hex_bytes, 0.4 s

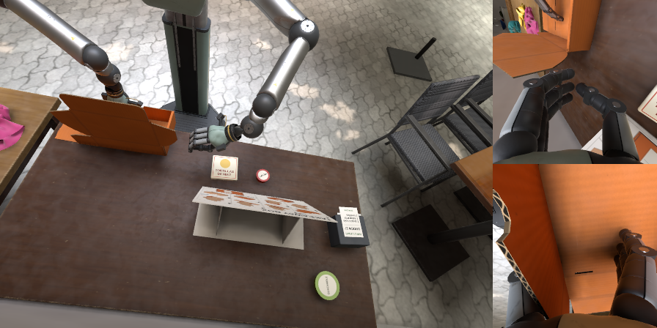R -389 871 644, -1 100 -6, -9 -7 -99, 126, tips 0 -76 145, 23 74 146, 0 74 146, -23 74 147. L -72 734 453, -81 59 -3, 59 81 2, 1, tips 0 10 142, 23 -9 145, 0 -8 145, -23 -9 145. Base. Camera 883, 14 87 47, 99 -16 0

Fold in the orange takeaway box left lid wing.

7FD80380280080080011F8008008008007FF80E8008008008008008006E3652A698C87F27ECF018008368238007D28108007D380E8007D1813800800800
